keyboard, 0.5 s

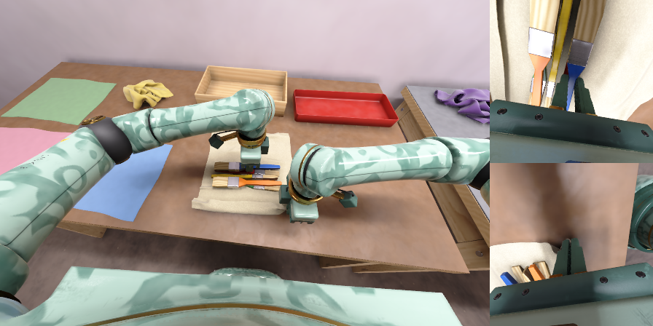R 122 459 148, 0 100 0, -6 0 -100, 2. L 14 447 279, 0 100 0, 2 0 100, 12. Base. Camera 480, 0 84 54, 100 0 0

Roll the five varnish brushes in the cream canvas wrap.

L> a1 f1 s5 e1 x3
